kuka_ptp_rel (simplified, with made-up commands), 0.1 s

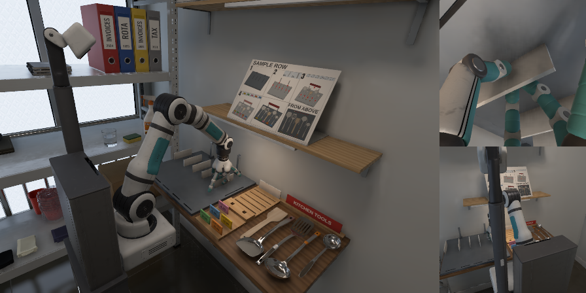R joints -10 24 106 7 45 -83, 591 116 33, 9 10 -99, 2 99 10, 16, tips 0 -16 146, 109 -36 132, 10 13 146, -10 13 146, -108 -35 133. Torso joints 609. Base. Camera -200 -707 748, 62 67 -41, 75 -66 6

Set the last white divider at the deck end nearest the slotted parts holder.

PTP_REL {A1 -0.01, A2 -0.09, A3 -0.02, A4 -0.02, A5 0.12, A6 0.04}
GRIP(16.9)
SET_ring({ring_x -0.1, ring_y 1.0, ring_z 0.3})
SET_little({little_x -1.2, little_y -0.5, little_z -1.2})
